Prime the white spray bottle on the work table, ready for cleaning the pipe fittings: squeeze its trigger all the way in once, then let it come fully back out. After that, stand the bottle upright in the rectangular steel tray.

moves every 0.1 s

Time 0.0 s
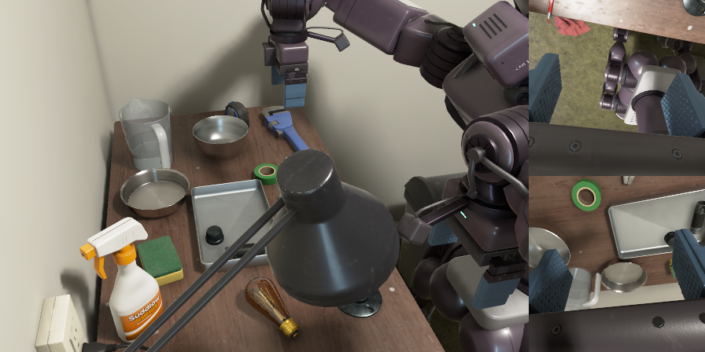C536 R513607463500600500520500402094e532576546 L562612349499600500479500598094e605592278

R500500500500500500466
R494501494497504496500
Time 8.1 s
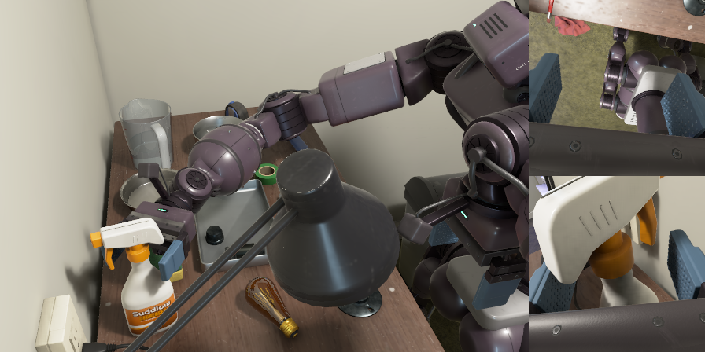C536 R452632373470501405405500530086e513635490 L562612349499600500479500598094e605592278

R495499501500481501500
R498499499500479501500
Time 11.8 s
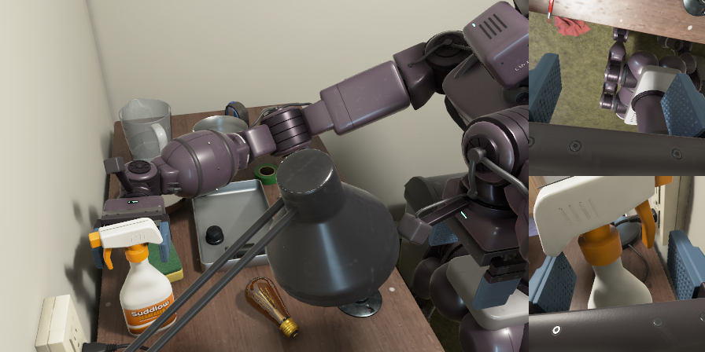C536 R451632376513500401401500487085e514636474 L562612349499600500479500598094e605592278

R507501504500500499460
R507500502500500499460
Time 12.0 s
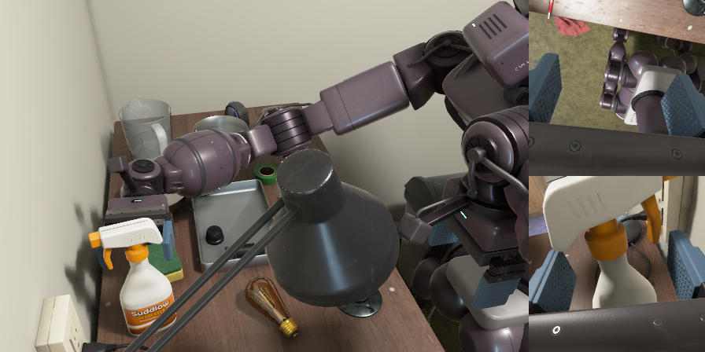C536 R452632377513500401401500487085e514638477 L562612349499600500479500598094e605592278

R505499501500500500460e500500507
R502500500
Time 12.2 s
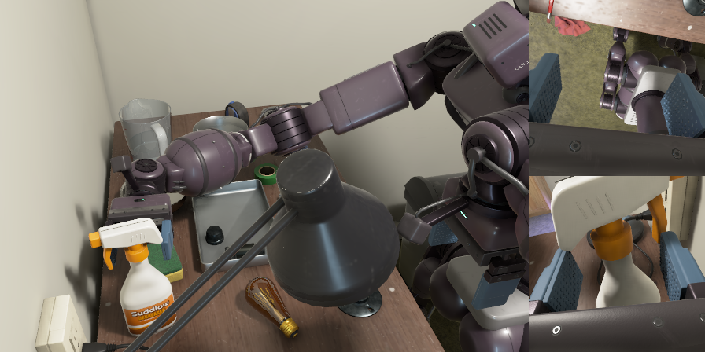C536 R453632377513500401401500487073e514638478 L562612349499600500479500598094e605592278

R500500500500500500469
hold
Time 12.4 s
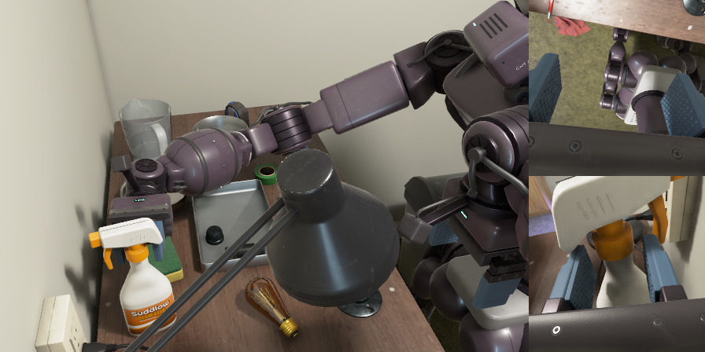C536 R453632377513500401401500487045e514638478 L562612349499600500479500598094e605592278

hold
hold
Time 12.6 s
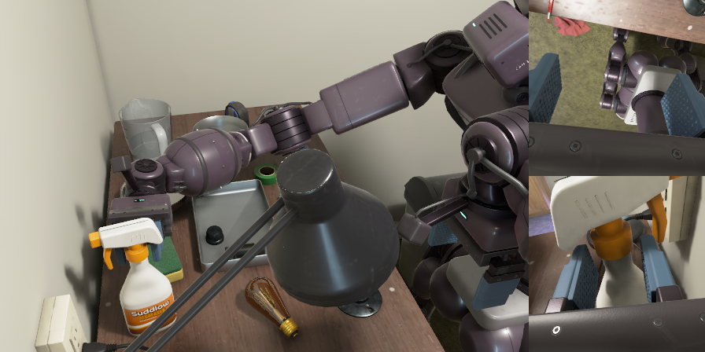C536 R453632377513500401401500487042e514638478 L562612349499600500479500598094e605592278

hold
hold
hold
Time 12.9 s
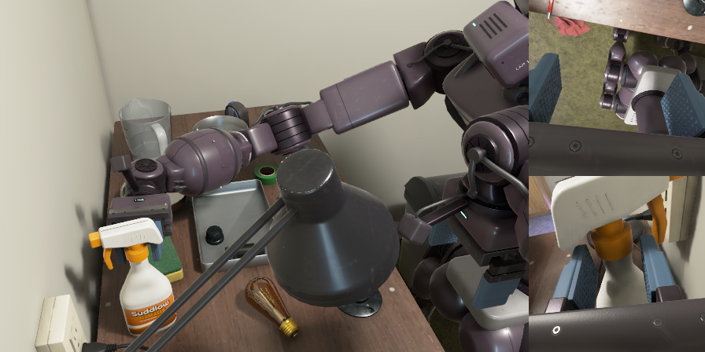C536 R453632377513500401401500487042e514638478 L562612349499600500479500598094e605592278

R501500494
R502500489
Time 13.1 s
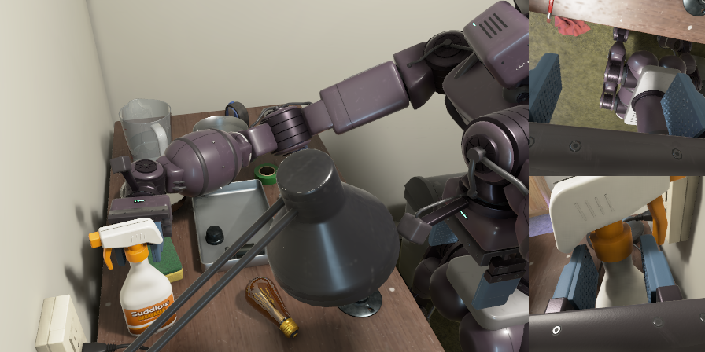C536 R453632376513500401401500487042e514638478 L562612349499600500479500598094e605592278

R503500487
R502501491
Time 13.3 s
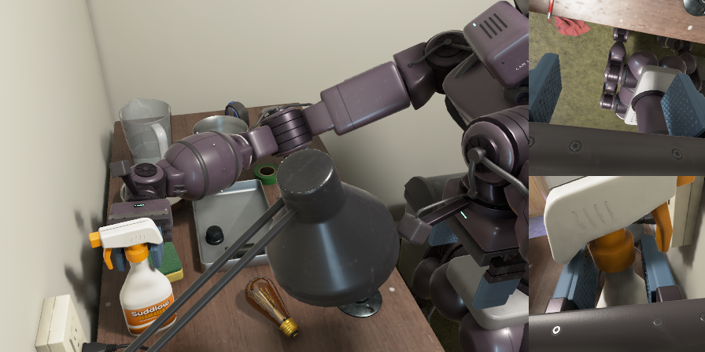C536 R454632374513500401401500487042e514637476 L562612349499600500479500598094e605592278

hold
hold
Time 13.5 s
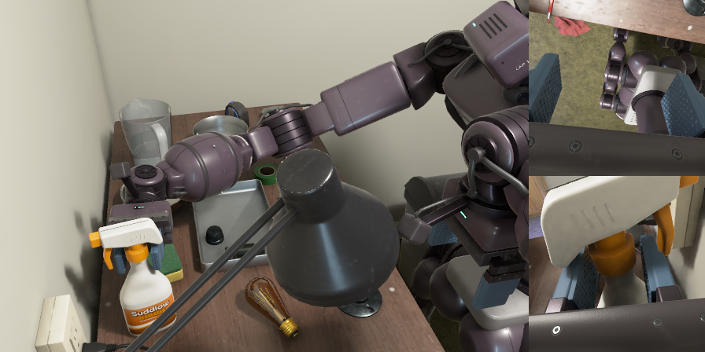C536 R454632373513500401401500487042e514637475 L562612349499600500479500598094e605592278

hold
R500499500500500500460
R500500500500500500460
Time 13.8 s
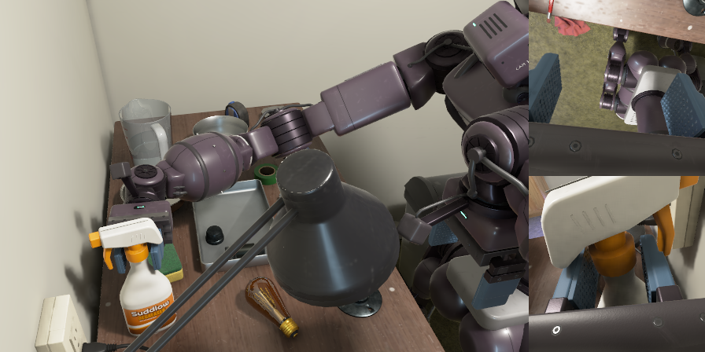C536 R454632373513500401401500487042e514637475 L562612349499600500479500598094e605592278

R500500500500500500460
R500500500500500500460
